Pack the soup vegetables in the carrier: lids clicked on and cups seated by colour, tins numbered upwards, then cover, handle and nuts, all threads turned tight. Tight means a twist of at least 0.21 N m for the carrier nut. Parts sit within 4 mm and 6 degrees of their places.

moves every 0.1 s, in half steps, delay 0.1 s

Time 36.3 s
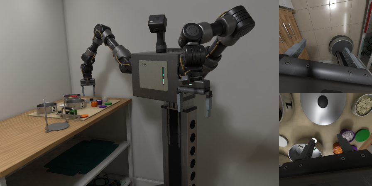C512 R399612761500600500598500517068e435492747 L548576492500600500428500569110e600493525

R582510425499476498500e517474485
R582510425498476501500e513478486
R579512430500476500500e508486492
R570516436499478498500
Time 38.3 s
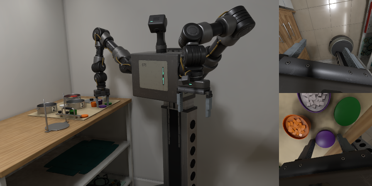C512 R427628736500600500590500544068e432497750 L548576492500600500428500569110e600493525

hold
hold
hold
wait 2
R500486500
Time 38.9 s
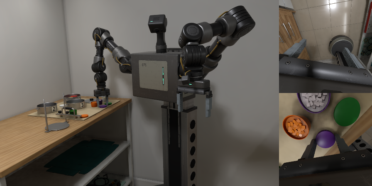C512 R427628736500600500590500544057e432497750 L548576492500600500428500569110e600493525

R499470502
R496450507500504500500
R495438514500508500500
R490448525500516500500
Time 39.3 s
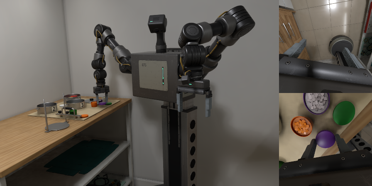C512 R426621737500600500591500542057e435492748 L548576492500600500428500569110e600493525

R483466539500522500500
R477482554500530500500
R472486561500534500500
R473488563500534500500
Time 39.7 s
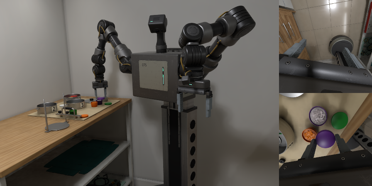C512 R422614746500600500597500525057e442485745 L548576492500600500428500569110e600493525

R477488556500530500500
R482490542500524500500
R488494526500516500500
R495498512
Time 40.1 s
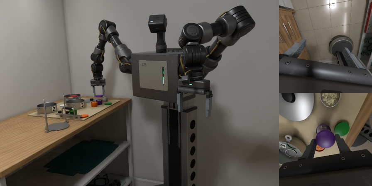C512 R418612756500600500600500506057e444485747 L548576492500600500428500569110e600493525

hold
R500500500
hold
R500502500500502500500
R499514502500506500500
R498528507500510500500
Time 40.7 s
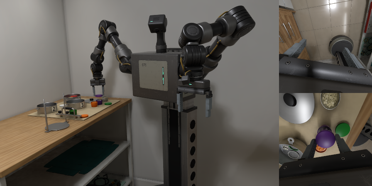C512 R418612757500600500600500504057e444485747 L548576492500600500428500569110e600493525

R498538507500510500500
R497538505500508500500
R499532502
R500524500
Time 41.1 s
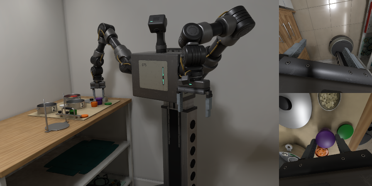C512 R417619759500600499600500497057e441491751 L548576492500600500428500569110e600493525

R502520499
R502518499
hold
hold
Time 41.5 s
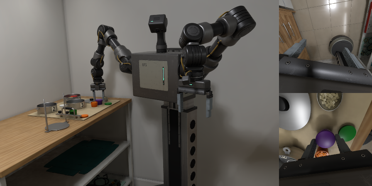C512 R417622759499600500600501497057e439493752 L549577491500600500428500569110e600493525

R500518500
hold
R502516499
R500504500
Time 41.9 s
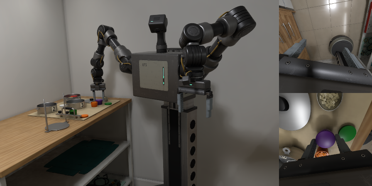C512 R417622759500600500600500497057e439493752 L549577491500600500428500569110e600493525

R500486500
R495456497500502500500
R488428493
R470428481500504500500e510452458
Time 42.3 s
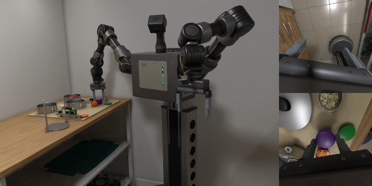C512 R416619759500600500600500496057e441490751 L548576492500600500428500569110e600493525

R447446472500508500500
R422466462500512500500
R406480458500514500500
R401490453500514500500
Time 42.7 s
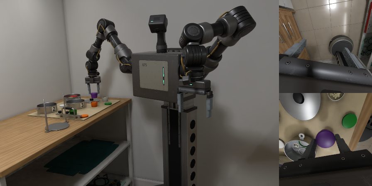C512 R407606753500600500600500491057e440483743 L548576491500600500428500569110e600493525

R401494452500514500500
R400496450500516500500
R400500450501516502500e441528472
R401502452501514502500e441530470
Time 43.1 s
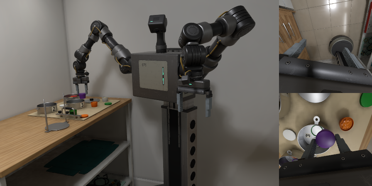C512 R386605744501600500598499480057e429487738 L548576492500600500428500569110e600493525

R399500454501514502500e442534468
R401500452498514501500e441538464
R400500450498516501500
R401498452501516502500
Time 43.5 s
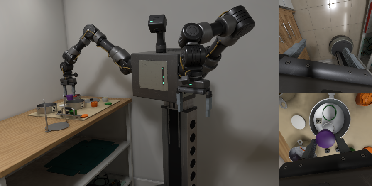C512 R365605734501600500595499470057e417494730 L548576492500600500428500569110e600493525

R401500453501514502500
R401500453501514502500
R401500452501516502500
R405500454501514502500
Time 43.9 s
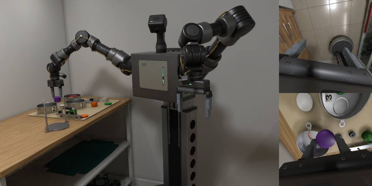C512 R344605724500600500591500459057e404504720 L548576492500600500428500569110e600493525

R415500458498512501500
R436500467498510501500
R460498480
R481498490501502502500
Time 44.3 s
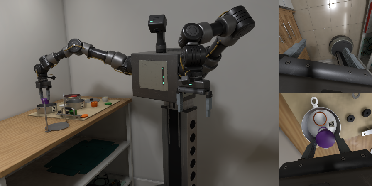C512 R327605715501600500587499451057e394517707 L548576492500600500428500569110e600493525

hold
hold
hold
hold
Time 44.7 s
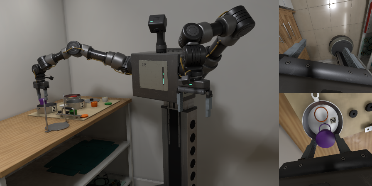C512 R324605714500600500587500450057e393519705 L548576492500600500428500569110e600493525

R499512502
R497526503
R497546503
R498560501
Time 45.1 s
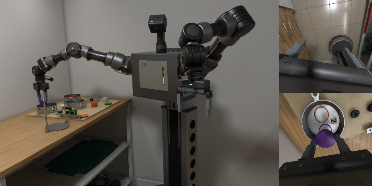C512 R324609714500600500587500450057e393521705 L548576492500600500428500569110e600493525

R500554500
R500538500
R500526500
R502518499
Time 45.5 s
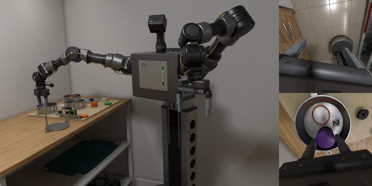C512 R324619714500600500587500450057e391527705 L548576492500600500428500569110e600493525

R502510499
hold
hold
R500502500500498500510
R500502500500498500508
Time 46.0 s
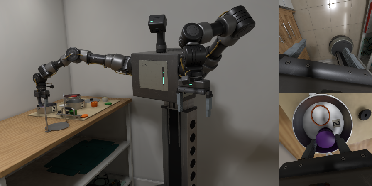C512 R324621714500600500587500450057e390529706 L548576492500600500428500569110e600493525

R500500500500500500500
hold
R500490500
R500476500
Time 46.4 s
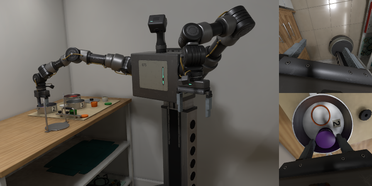C512 R324621714500600500587500450065e390529706 L548576492500600500428500569110e600493525

R502458499
R507440496
R522442490
R546460480500498500500
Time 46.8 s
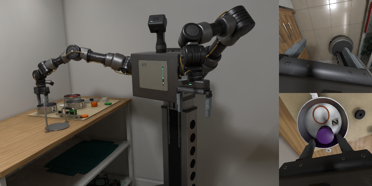C512 R324613714500600500587500450065e392523706 L548576492500600500428500569110e600493525

R571482469e535424522
R591492460e540424527
R600498457499498498503e544432532
R606500454499496498500
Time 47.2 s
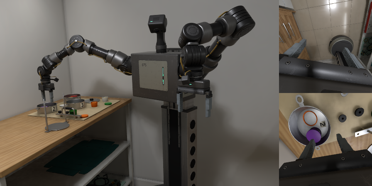C512 R337608708499600500587500451065e399508710 L548576492500600500428500569110e600493525

R608504453
R606506454499498498500
R606508454499498498500
R605510452499496498500e523472508
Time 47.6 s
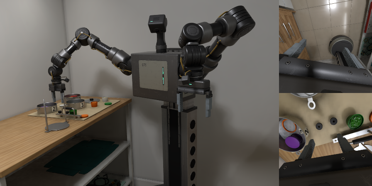C512 R359608698499600500588500453068e407498717 L548576492500600500428500569110e600493525

R604510454
R604510454500498500500
R603510452499496498500
R600510455e503488481
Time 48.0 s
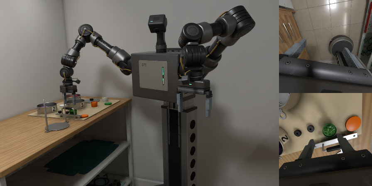C512 R381610689499600500589501454068e411493719 L548576492500600500428500569110e600493525

R591518460499498498500
R574530468
R550538477
R528538489499498498500
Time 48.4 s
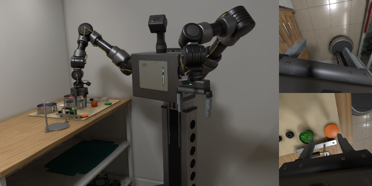C512 R399614680499600500590500456068e410493714 L548576492500600500428500569110e600493525

R511528495
R504514499
hold
hold
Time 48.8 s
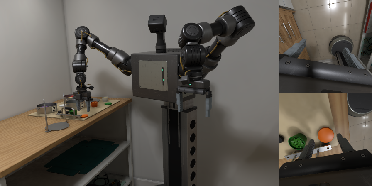C512 R403620679500600500590500457068e406497711 L548576492500600500428500569110e600493525

hold
R498514499
R497530497501502502500
R499538498
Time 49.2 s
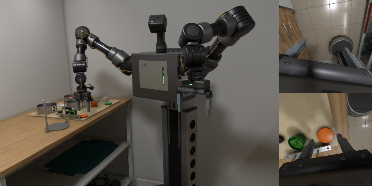C512 R403621678500600500590500457068e405498711 L548576492500600500428500569110e600493525

R499536498500500500500
R500524500
R500512500
hold
